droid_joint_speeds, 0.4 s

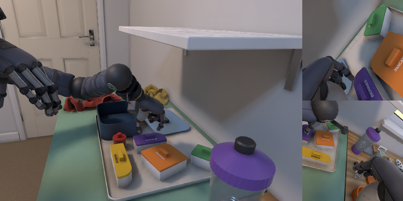R joints 119 18 -82 125 87 -98 106, 373 7 255, 0 0 -100, 100 0 0, 96, tips 15 -12 123, 21 106 124, 4 106 125, -13 107 122, -28 104 102. L joints 61 32 -52 97 24 -108 52, 606 244 82, -9 25 -96, -93 -36 0, 32, tips 15 -14 125, 15 -79 126, 6 -44 75, -10 -40 66, -21 -39 60. Torso joints 538. Camera 634 -342 412, -4 93 -36, 100 6 3

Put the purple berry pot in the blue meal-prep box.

[0.00, 0.00, 0.00, 0.00, 0.00, 0.00, 0.00, 0.00, 0.000, 0.000, 0.000, 0.000, 0.000, 0.000, 0.000, 0.000, 0.000, 0.000, 0.000, 0.000, 0.000, 0.000, 0.000, -0.09, 0.01, -0.02, -0.01, -0.05, 0.08, 0.04, 0.77, 0.000, -0.013, 0.000, 0.000, 0.022, 0.000, 0.000, 0.000, 0.000, 0.000, 0.000, 0.000, 0.000, 0.000, 0.000, 0.000]
